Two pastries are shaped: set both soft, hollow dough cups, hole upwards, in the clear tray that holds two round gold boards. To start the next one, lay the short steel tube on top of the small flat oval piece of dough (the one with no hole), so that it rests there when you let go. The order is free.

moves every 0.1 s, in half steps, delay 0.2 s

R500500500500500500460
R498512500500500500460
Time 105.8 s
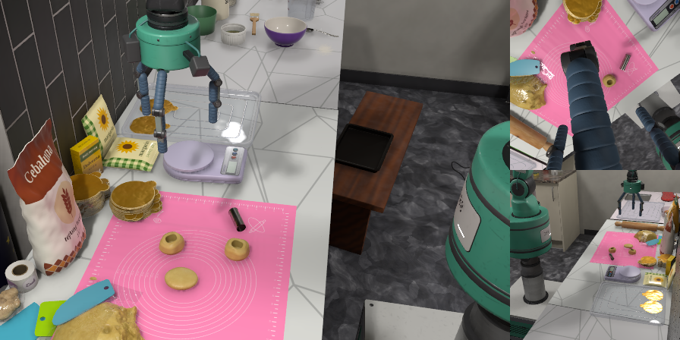C537 R469637458500600500516500599128e572488452

R496532497500500500460
R494560497
R495584495
R493598495500500502460
R493604495500500502475
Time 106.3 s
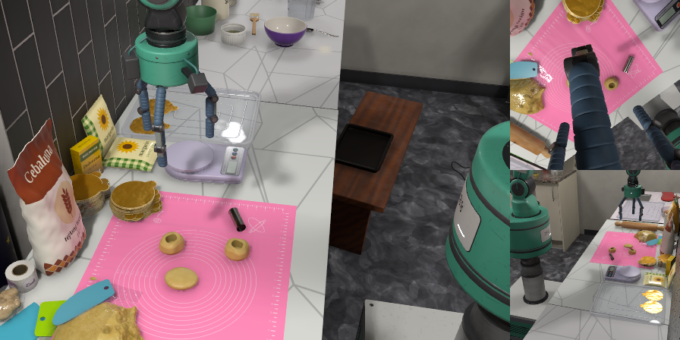C537 R467649457501600500516500599098e565493452

R493604495
R493606495
R491602495
R493600495
R495584495
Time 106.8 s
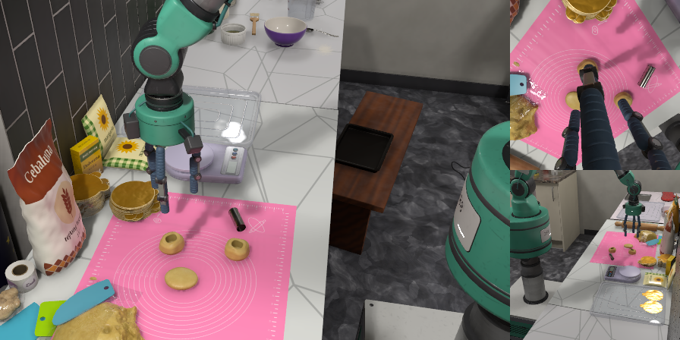C537 R465677456501600500516500599073e550508452

R495560495
R498534498
R500514498
hold
hold
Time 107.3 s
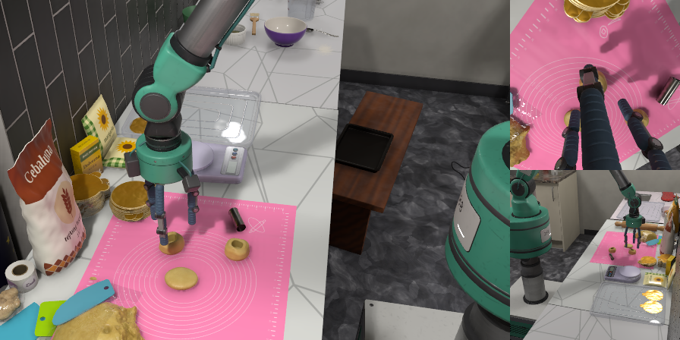C537 R464692455500600500516500599073e543517452

R498502500
R500516500
R500532500
R500542500
R500540500
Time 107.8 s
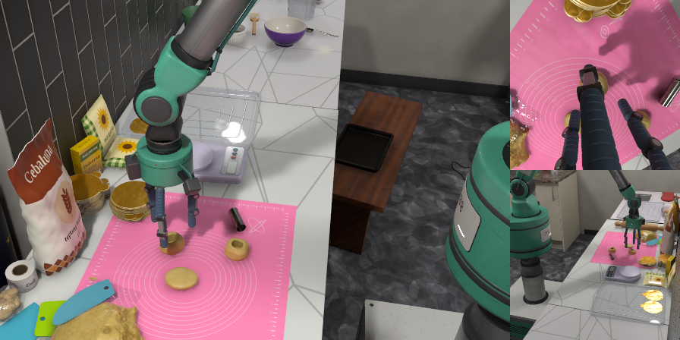C537 R464695455500600500516500599073e542518452

R502534500
R500526500
R500512500
hold
hold
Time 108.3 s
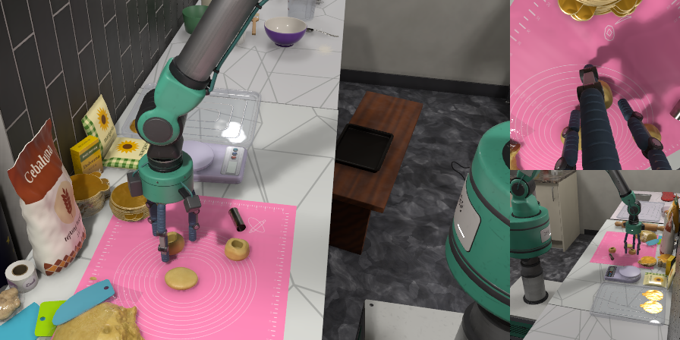C537 R464704455500600500516500599073e538525452

R500498500500500500472
R500500500
hold
hold
hold
hold
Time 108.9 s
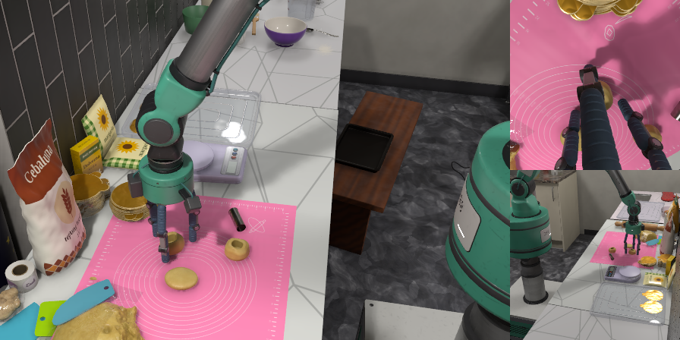C537 R464704455500600500516500599067e537525452

R500498500
R500488500
R500474500
R500458500
R500450500
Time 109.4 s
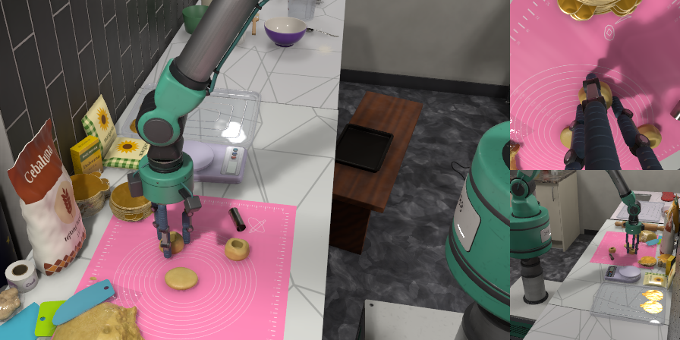C537 R464702455500600500516500599046e539523452

R500454500
R500466500
R500480500
hold
hold
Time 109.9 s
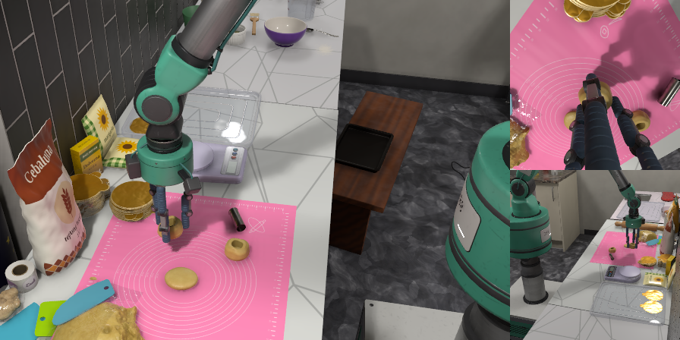C537 R464692455500600500516500599046e543517452

hold
R499492522
R502484547
R504478575
R503478593
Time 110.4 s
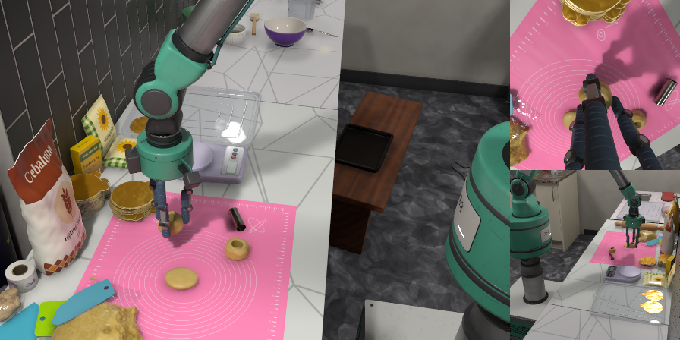C537 R464690460500600500516500599045e544516455

R504486605
R505494610
R505498610
R503498609
R503500609
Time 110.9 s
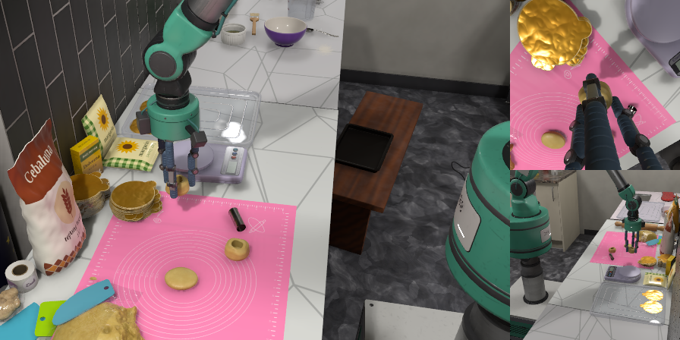C537 R465687485500600499516501599045e546515467

R503500609
R503500609
R505498608
R505500610
R505500610
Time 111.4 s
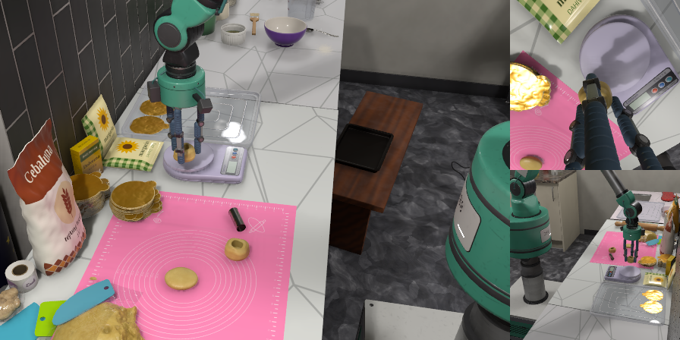C537 R466687518500600499516501599045e547519486

R503498609
R503500609
R503500607
R503500607
R503502609
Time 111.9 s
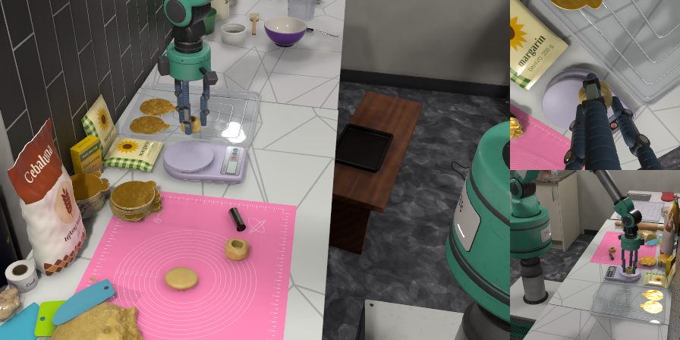C537 R467687545500600499516501599045e548524499

R503510607
R503526595
R504542577
R501556549
R501558522
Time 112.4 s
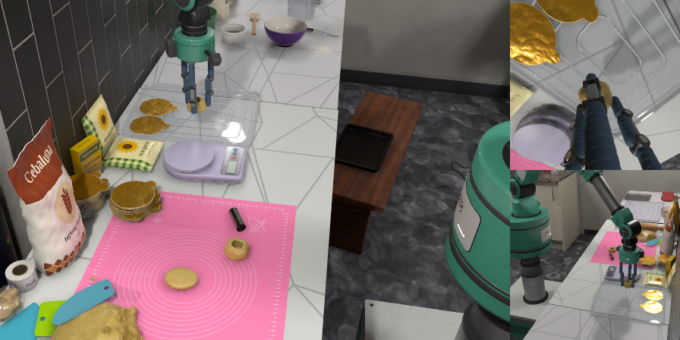C537 R468692575500600499516501599045e548537517

R499546504
R500532500502500500520
R500514498
R500504498
hold
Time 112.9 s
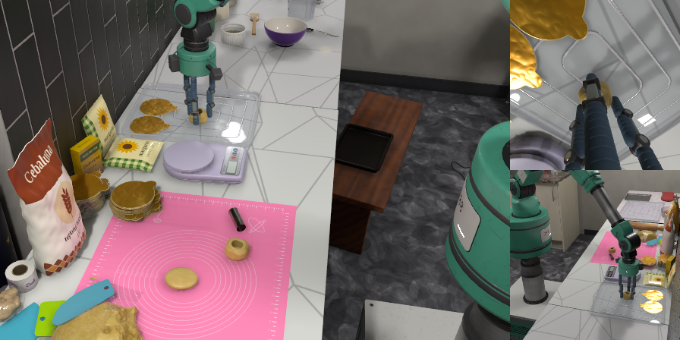C537 R468703577500600500516500599046e545545520

hold
hold
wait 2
R500470500
R501440496500500500495
R506424475
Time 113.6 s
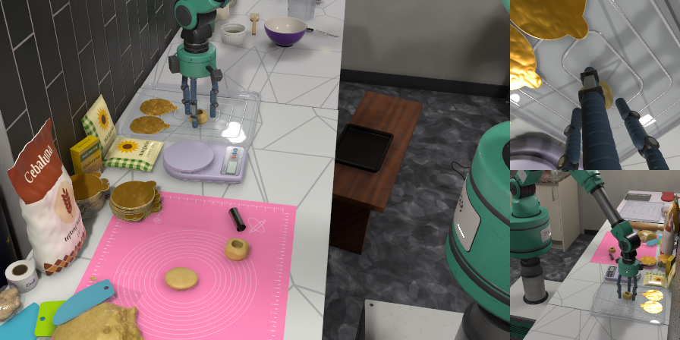C537 R468703577500600500516500599066e546544520

R516434446
R521454418
R526476401
R527496393
R527498393
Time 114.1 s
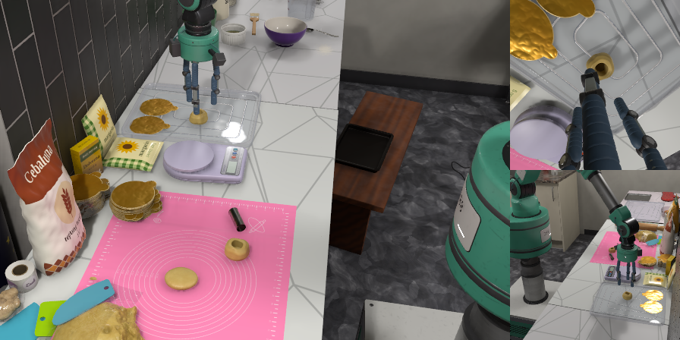C537 R472687564500600500516500599061e551526509

R529498393498502500500
R529500393
R529500393
R527500393
R527500393
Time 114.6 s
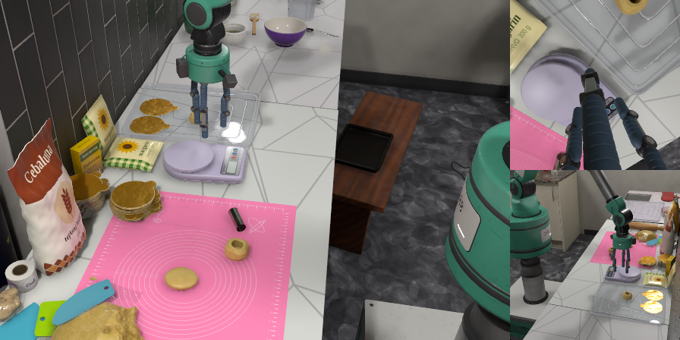C537 R479687535499600501517499599061e554516493

R529500393
R528498395
R529498393
R527500393
R527502395
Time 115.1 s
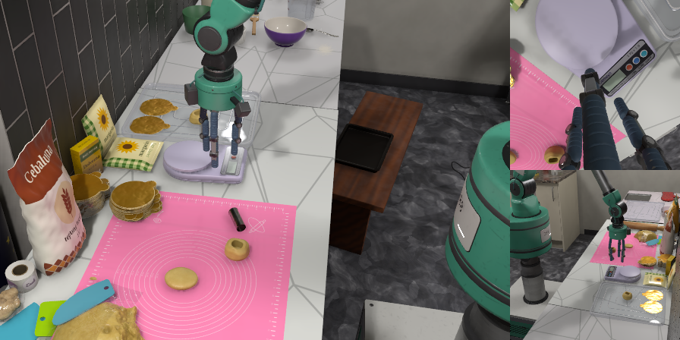C537 R487687505500600501517499599061e558508478

R526506397498502500500
R525512403
R518518426
R512524455
R505516480
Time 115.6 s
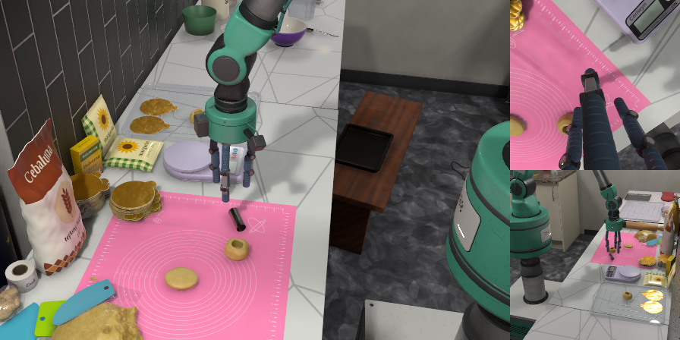C537 R493688480500600501518499598060e560505466

hold
hold
hold
R500518502
R500536502500502500500
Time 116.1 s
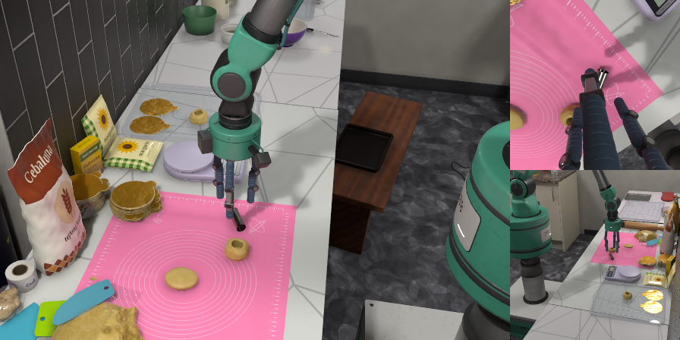C537 R495691474500600500518500598060e558507463

R500548502
R500544500500502500500
R502538500
R500526500
R500512500
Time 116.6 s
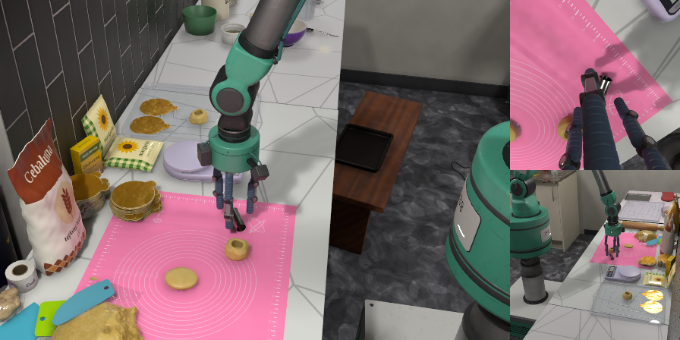C537 R495700474500600500519500598061e553513464

hold
hold
R500498500500500500469
hold
hold
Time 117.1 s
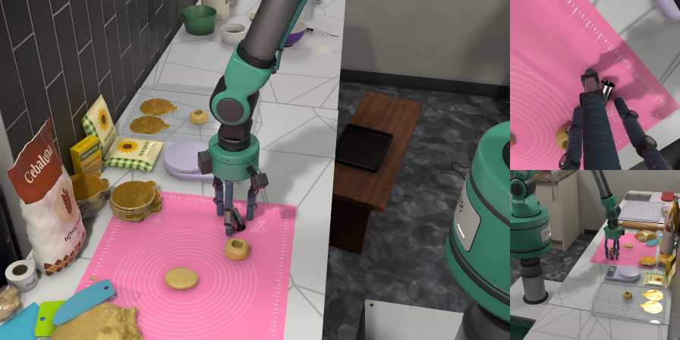C537 R495704474500600500519500598061e551515464

hold
hold
hold
R500498500
R500488500
R500474500
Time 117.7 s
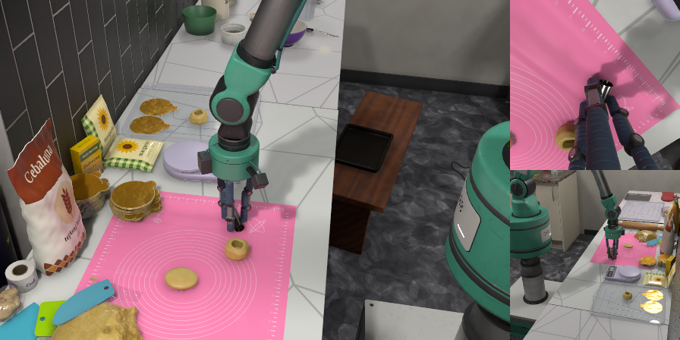C537 R495704474500600500519500598033e551515464

R500460500
R500452500
R500456500
R502466500
R500482500
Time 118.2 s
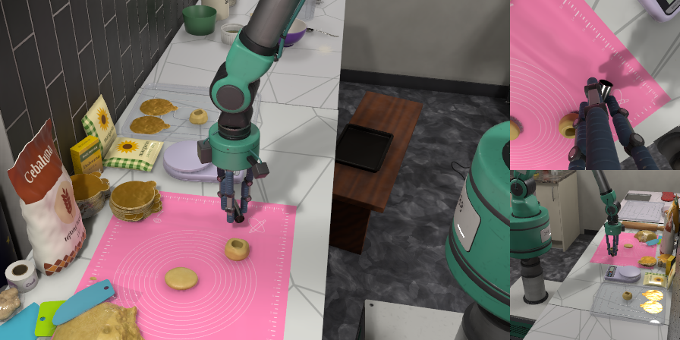C537 R495696474500600500519500598033e555510464

R500492500
hold
hold
R490500485
R479500465
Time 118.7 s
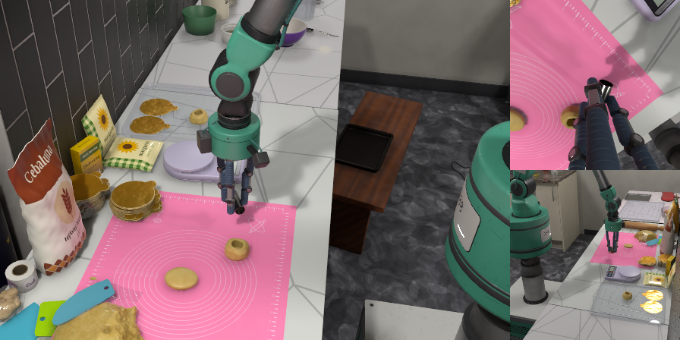C537 R495691474500600500519500598033e558507463

R466500441
R456498425
R451498417
R449500414
R449500414
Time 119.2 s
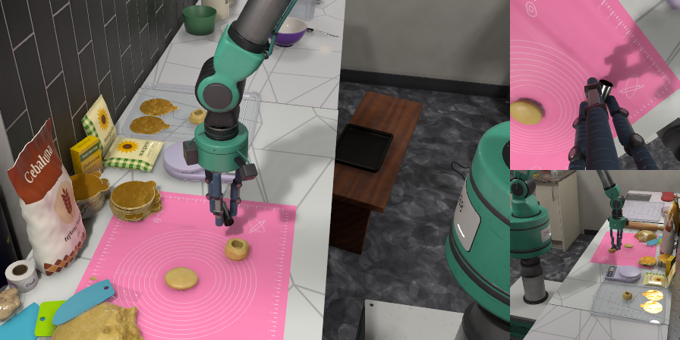C537 R487691460501600501519499598033e553509454

R449502414498500502500
R452506421
R461514432
R471522450
R480532467
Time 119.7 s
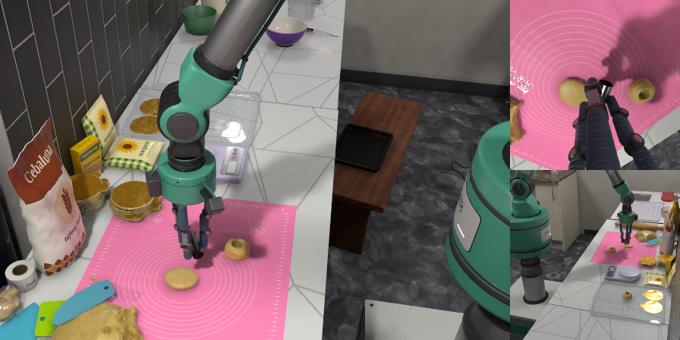C537 R474692440501600501519499598033e548514443

R490532485
R497526495
R502514500
hold
hold
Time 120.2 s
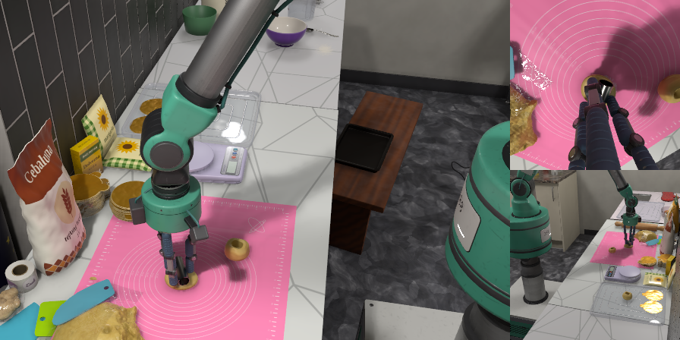C537 R470700432500600500519500598033e542521439

hold
hold
R500500500500500500517
hold
hold
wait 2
